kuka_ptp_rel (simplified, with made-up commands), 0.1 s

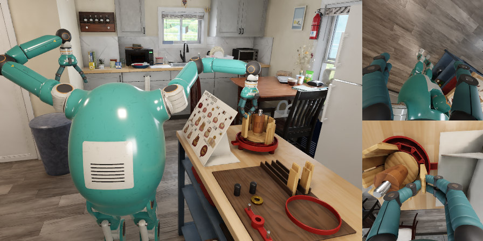R joints 115 41 96 106 71 90 -46, 191 -609 201, 0 2 -100, -23 97 2, 4, tips 0 -9 145, 12 11 146, -12 11 146. L joints 123 99 -73 115 -55 110 0, 323 324 338, 0 0 -100, 64 -77 0, 126, tips 0 75 145, 12 -74 147, -12 -74 147. Torso joints 467. Base. Camera -942 -246 605, 93 -2 -36, -2 -100 1

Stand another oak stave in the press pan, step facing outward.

R: PTP_REL {A1 -0.42, A2 0.29, A3 0.94, A4 0.14, A5 0.66, A6 -0.42, A7 0.18}
R: GRIP(0.0)
L: PTP_REL {A1 -0.01, A2 0.06, A3 0.00, A4 0.02, A5 0.00, A6 0.00, A7 -0.04}
